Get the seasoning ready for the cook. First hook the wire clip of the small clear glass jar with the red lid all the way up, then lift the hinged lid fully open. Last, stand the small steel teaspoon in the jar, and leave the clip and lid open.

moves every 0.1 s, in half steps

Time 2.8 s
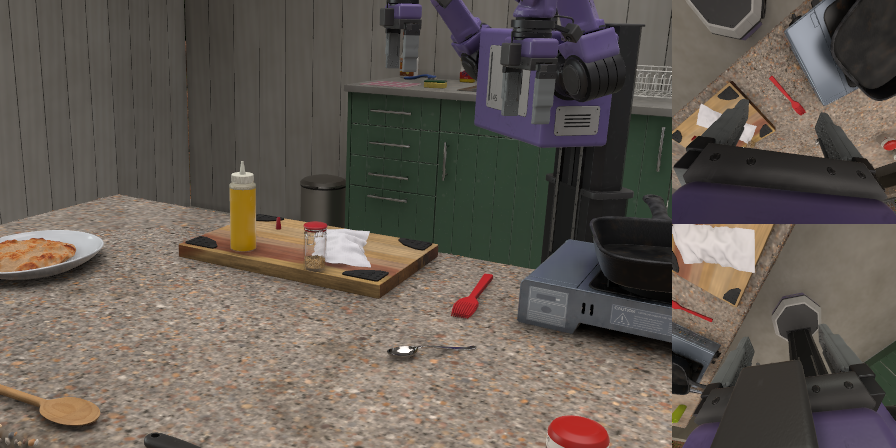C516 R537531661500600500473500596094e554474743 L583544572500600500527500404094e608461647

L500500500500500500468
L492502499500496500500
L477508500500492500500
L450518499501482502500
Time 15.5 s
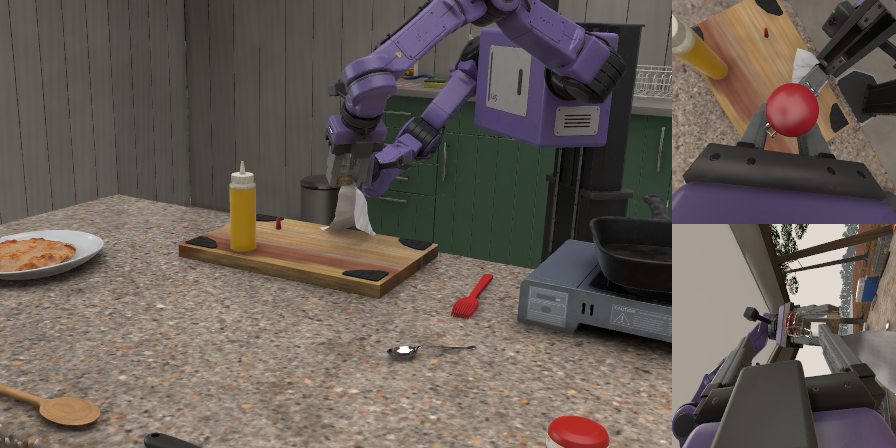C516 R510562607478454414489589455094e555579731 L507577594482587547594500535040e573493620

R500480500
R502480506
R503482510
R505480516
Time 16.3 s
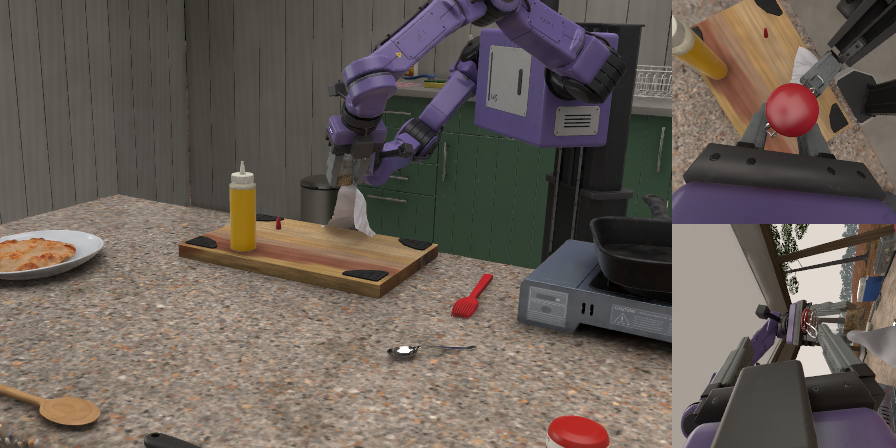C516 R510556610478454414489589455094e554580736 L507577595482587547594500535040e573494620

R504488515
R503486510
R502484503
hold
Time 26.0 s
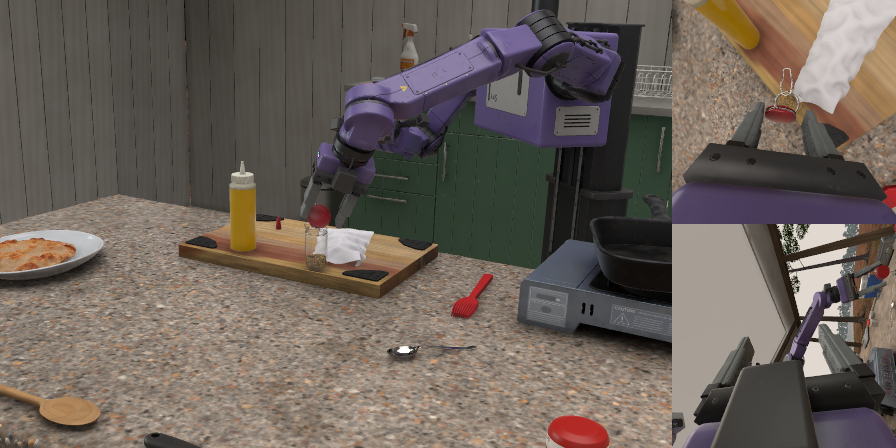C516 R524548663478454414489589455094e565587788 L498589571466589530594531516054e590513585

hold
hold
hold
L501500502
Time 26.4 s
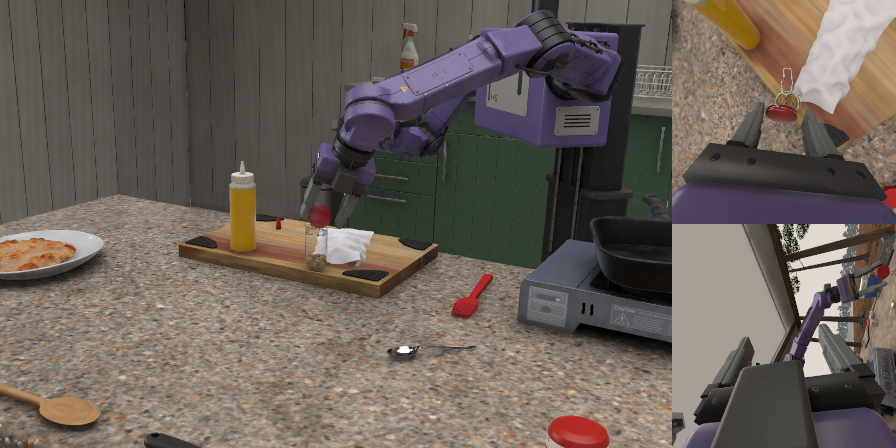C516 R524548663478454414489589455094e565587788 L497589571466589530594531516054e590513585

hold
L500500500497498500500
L499500498488496497500
L499500498473492496500
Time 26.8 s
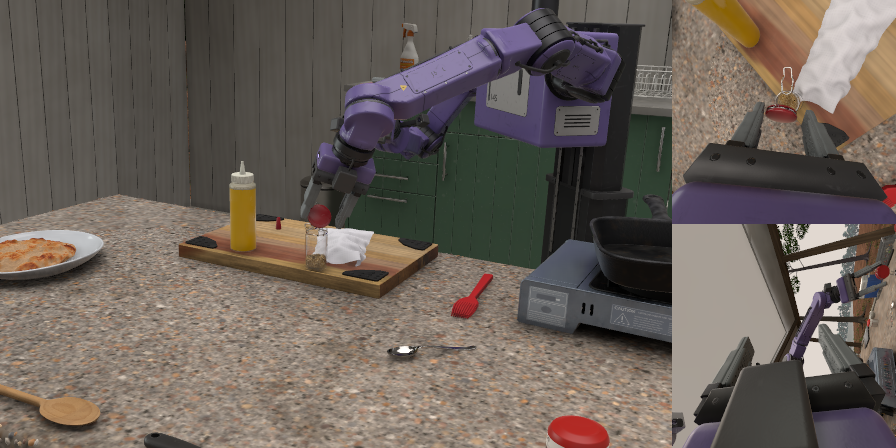C516 R524548663478454414489589455094e565587788 L497589571466590528594531517054e590513585

L500500497453486492500
L499500496438480490500
L499498493430478489500
L500496490426476488500
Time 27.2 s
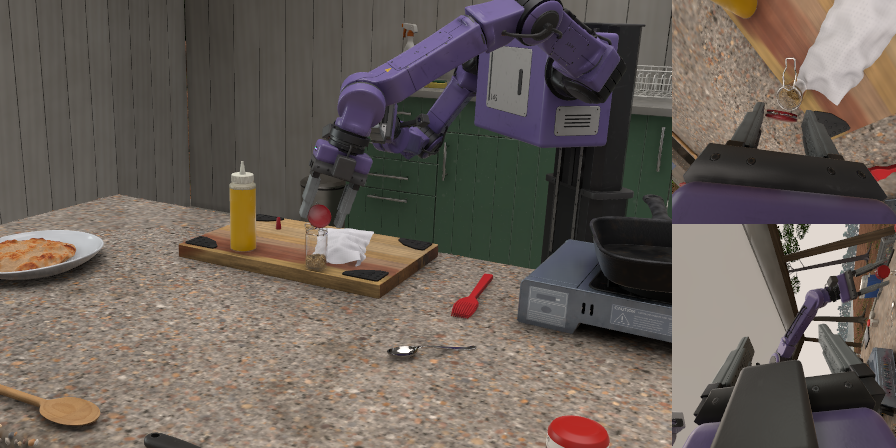C516 R524548663478453414489589455094e565587788 L497590570470595492594531516054e586500594

L501494489426476488500e424446645
L501492489423476487500e418476663
L500492490423476487500
L498492494426478488500
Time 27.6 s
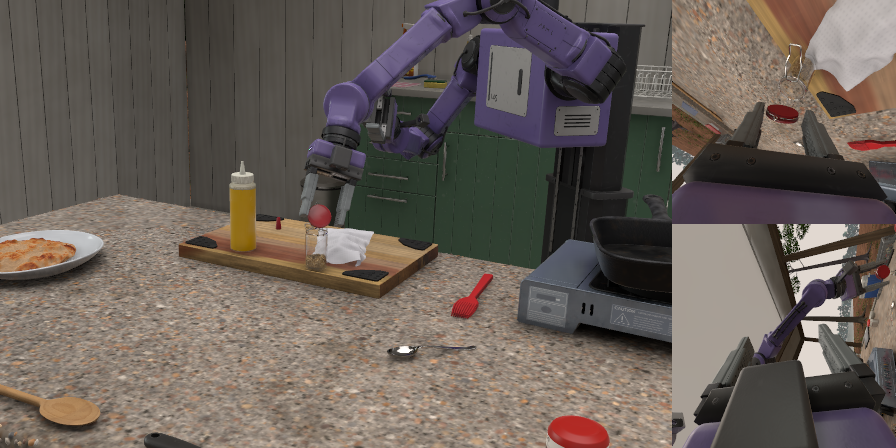C516 R524548663478453414489589455094e565587788 L498589568481584449594530516054e573494619

L496492498438480490500
L496494501451486493500
L498496501471492495500
L501500502485496497480
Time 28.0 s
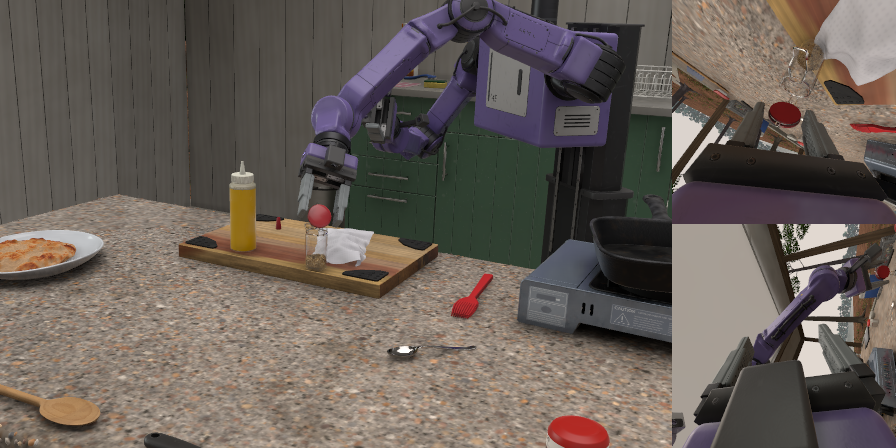C516 R524548663478454414489589455094e565587788 L497588568489569428594531515054e565502637

hold
hold
hold
L500502500503500500500
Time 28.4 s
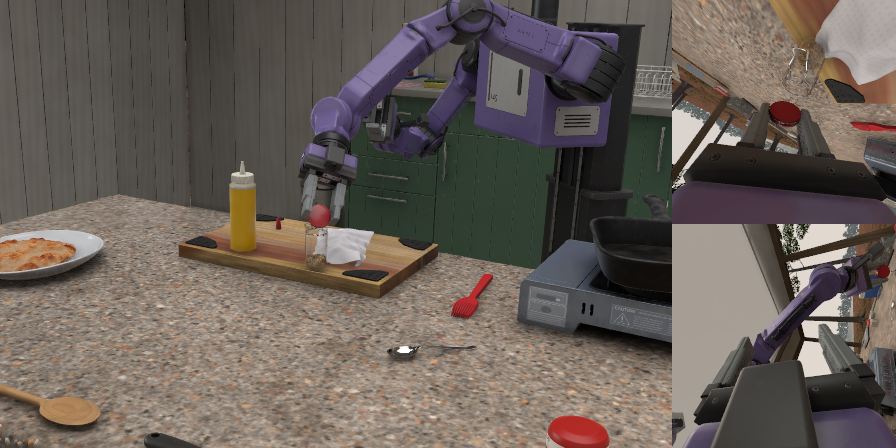C516 R524548663478454414489589455094e565587788 L497588568490568427594531515040e565503638

L502502499511500504492
L502502496523500507500
L502502493538500513500
L502502493551500516500
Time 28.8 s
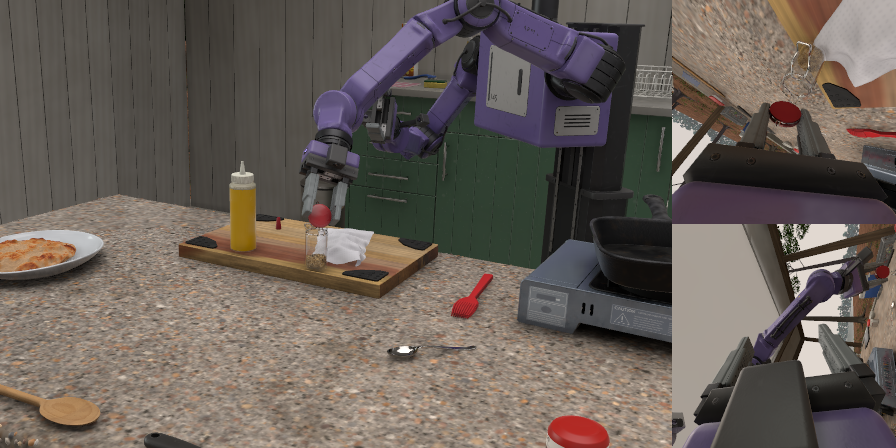C516 R524548663478453414489589455094e565587788 L498588567487577438593532520040e567500633

L504502492557500521500
L502504493560500521500
L501504492562500522500
L501504492562500522500
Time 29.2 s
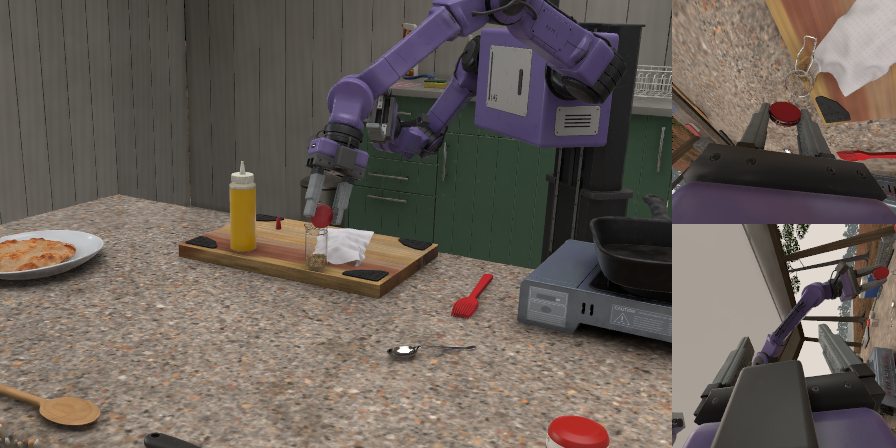C516 R524548663478454414489589455094e565587788 L498589566477592467589534532040e576494613

L501506492562502522500e573530367
L502508490562502522500
L501510489562500522500
L503510488559500519500
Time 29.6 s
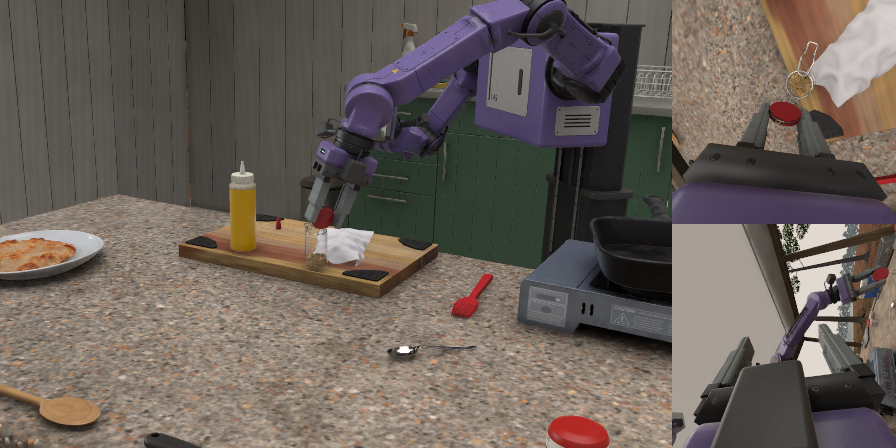C516 R524548663478454414489589455094e565587788 L498590565465594501585531543040e587500593

L502508490551500518500
L502508493540500514500
hold
L499502498511500504514
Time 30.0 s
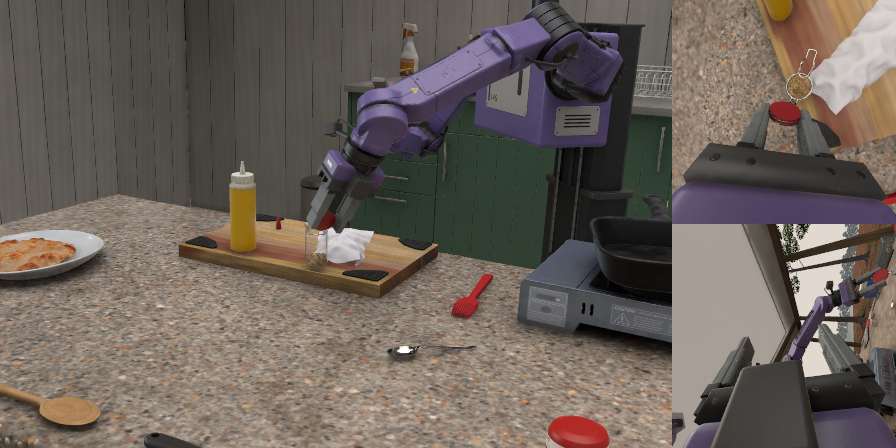C516 R524548663478454414489589455094e565587788 L499591564458589520583527549041e593510584

hold
hold
hold
hold
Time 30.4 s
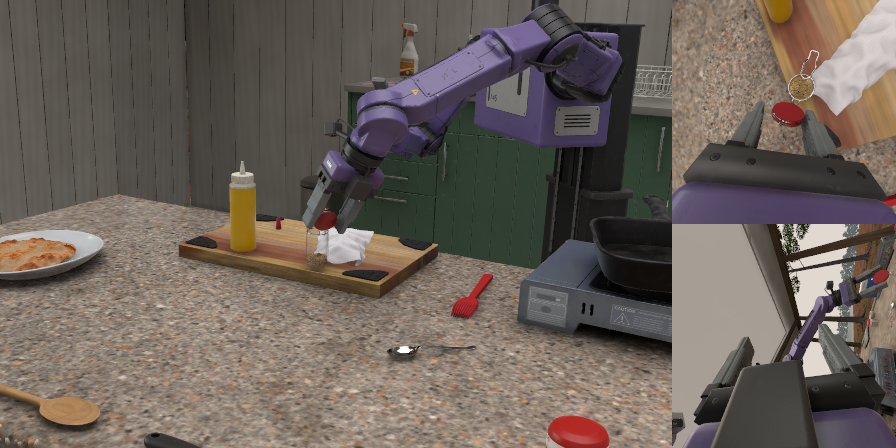C516 R524548663478454414489589455094e565587788 L499591564458588521583527549054e593511584

hold
L500500500
hold
hold
L504500505497502502500
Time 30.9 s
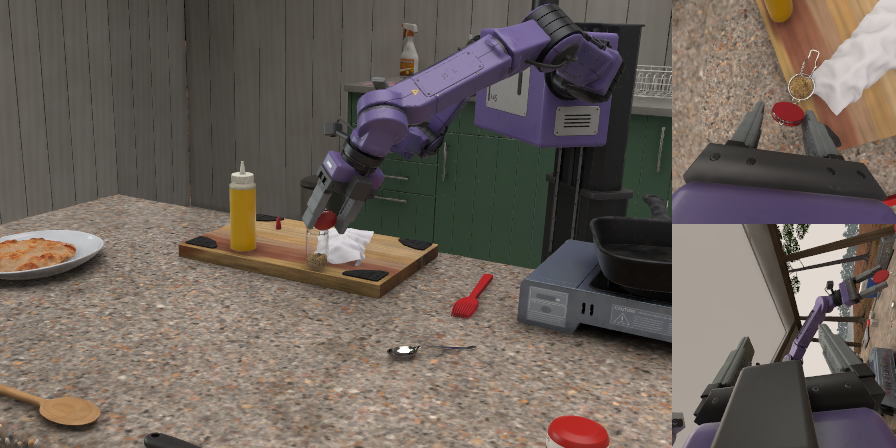C516 R524548663478454414489589455094e565587788 L499591564458588521583527549054e593511584

L506498508494504505500
L506498508
hold
hold
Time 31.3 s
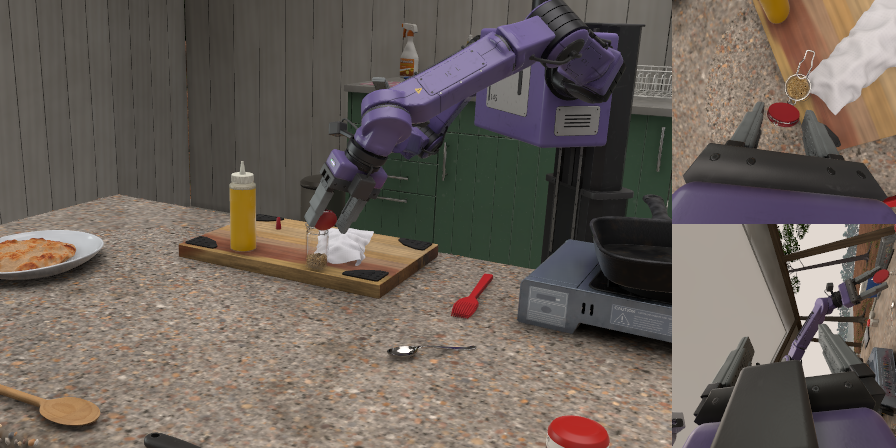C516 R524548663478454414489589455094e565587788 L499591565457588519583530547054e595509583

hold
hold
L501500502500500500480
hold
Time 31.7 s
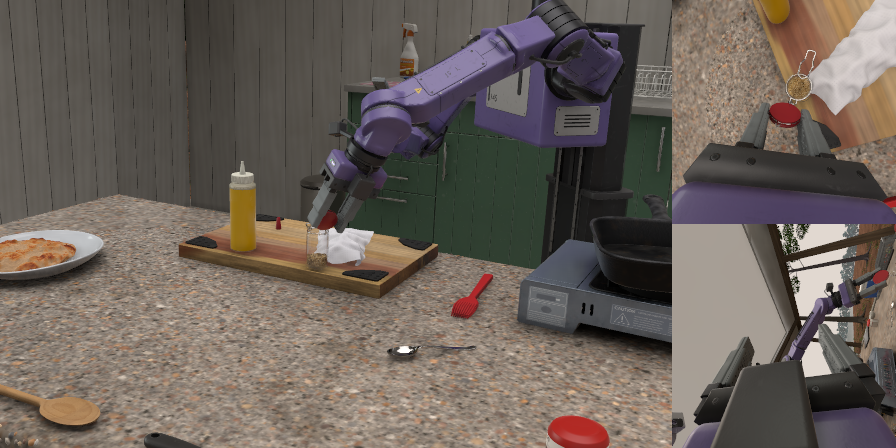C516 R524548663478454414489589455094e565587788 L499591565457588519583530547041e595509583

L501500502
hold
L498500501507500502491
L498502501518500506500
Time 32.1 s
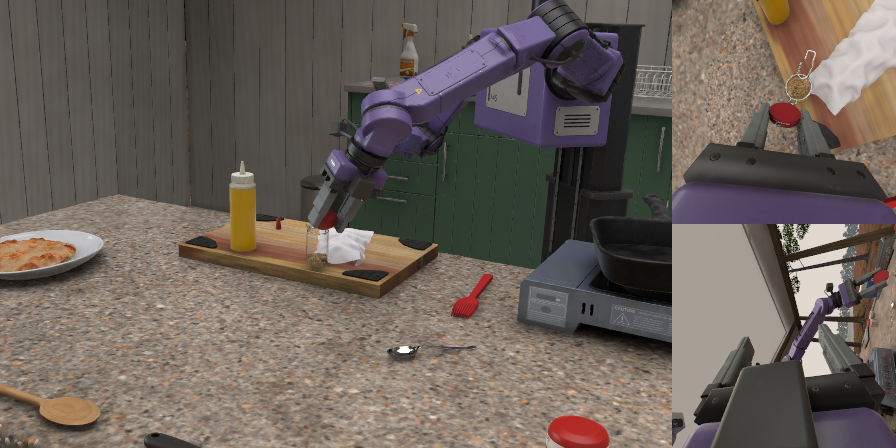C516 R524548663478454414489589455094e565587788 L499591565456587521583530548040e595509583

L500504500529500510500
L502504499536500512500
L500504497531500513500
L500500497520500509500
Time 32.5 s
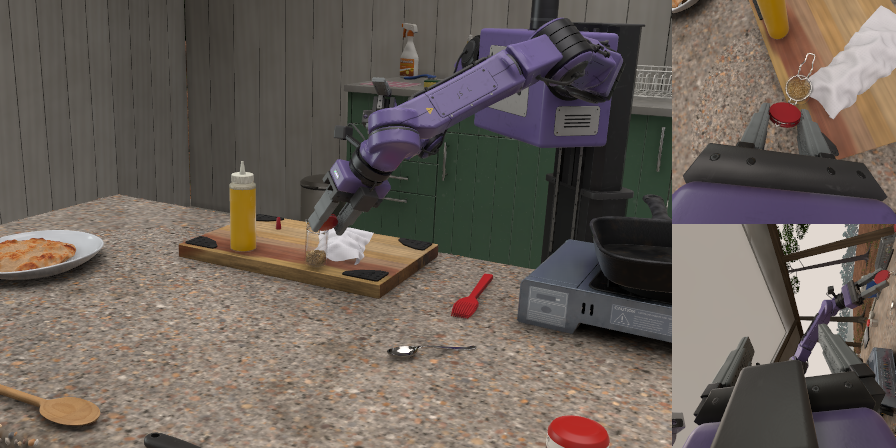C516 R524548663478454414489589455094e565587788 L499592565452580535581526552040e596516580

L502498499509500505514
hold
hold
hold
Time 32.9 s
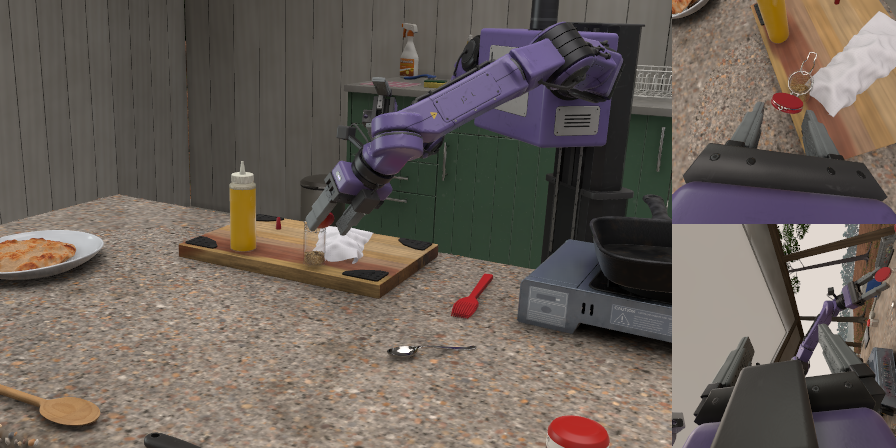C516 R524548663478454414489589455094e565587788 L500591565450578538581526553054e597518579

hold
hold
hold
hold
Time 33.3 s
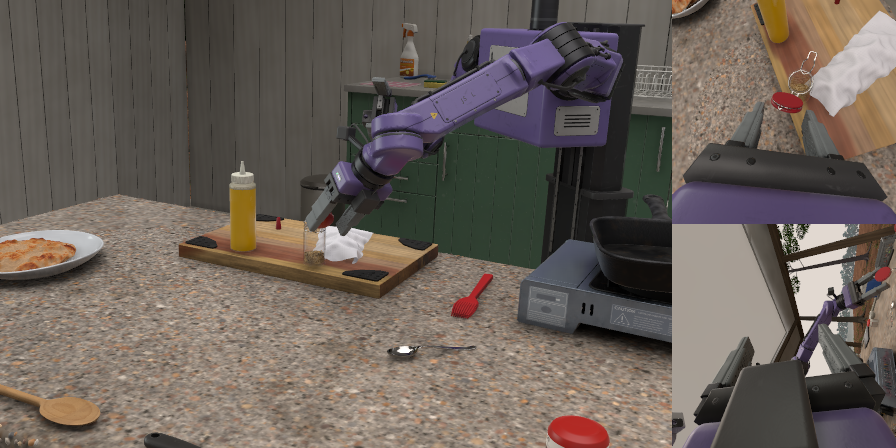C516 R524548663478454414489589455094e565587788 L500591565450578538581526553054e597518579

hold
L505492496
L511482491
L525466477494504502500
L540454460485510504482
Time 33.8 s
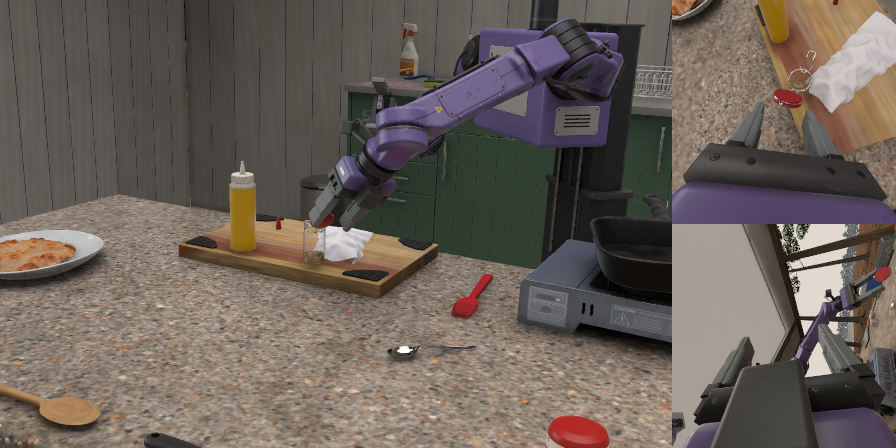C516 R524548663478454414489589455094e565587788 L502588563450578537581527552054e599516579

L555456438467526506500
L565462418446540510500
L574478397431554509500e559482481
L578488383421564510500
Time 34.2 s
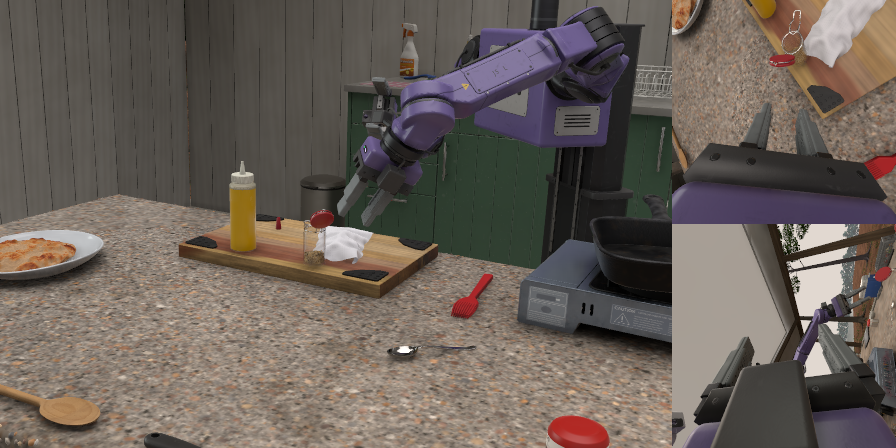C516 R524548663478454414489589455094e565587788 L513582549452585523587543522036e607511576

L584500374418568504500
L586508370420570500500
L586518367423570493500
L584528368424570489500
